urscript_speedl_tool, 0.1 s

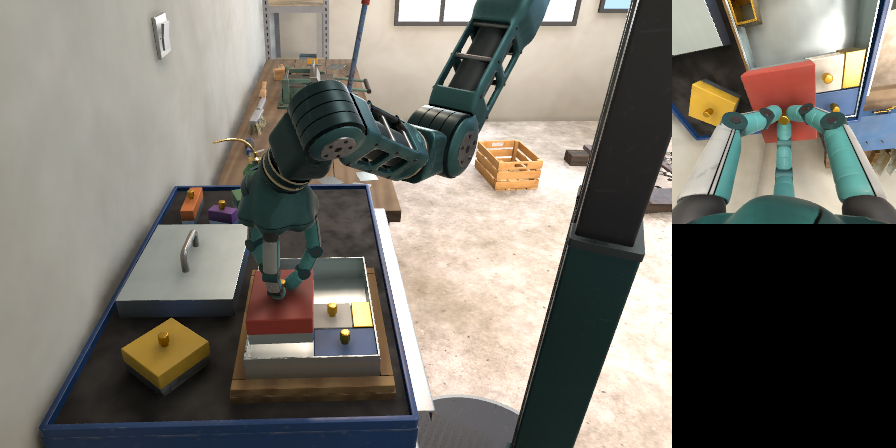R -70 395 541, -2 100 -2, 79 1 -61, 8, tips 0 -12 153, 11 6 152, -11 6 153. Base. Camera 1485, 0 49 87, 100 0 0

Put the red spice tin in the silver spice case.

speedl(in_tool([-0.013, 0.009, 0.016, 0.00, 0.04, 0.02]), a=5)
rq_move(255)
set_thumb([0.000, 0.000, 0.000])
set_index([0.000, 0.000, 0.000])
set_middle([0.000, 0.000, 0.000])
set_base([0.000, 0.000, 0.00])
